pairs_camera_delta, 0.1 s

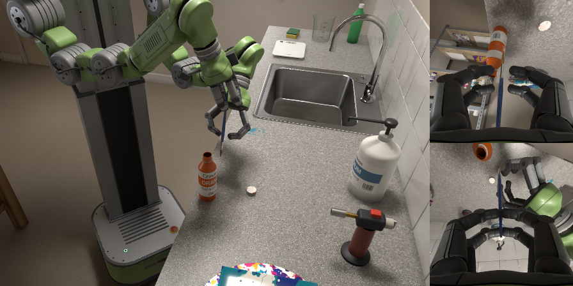R 47 -102 865, 38 68 63, -3 -67 74, 0, tips 19 -9 130, 18 7 131, -18 6 130, -18 -6 130. L 24 -14 957, -28 96 -4, 95 27 -13, 22, tips 18 19 130, 18 -19 130, -18 -19 130, -18 19 130. Camera 754, 1 -79 -61

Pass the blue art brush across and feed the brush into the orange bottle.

R: position x=+0 y=+0 z=+0 thumb thumb_x=+0 thumb_y=+3 thumb_z=-2 index index_x=+0 index_y=-6 index_z=-3 middle middle_x=+0 middle_y=-5 middle_z=-3 ring ring_x=+0 ring_y=+5 ring_z=-3 | L: position x=+2 y=-9 z=+0 grip=+1 thumb thumb_x=+0 thumb_y=+0 thumb_z=+0 index index_x=+0 index_y=-1 index_z=+0 middle middle_x=+0 middle_y=-2 middle_z=+0 ring ring_x=+0 ring_y=+1 ring_z=+0
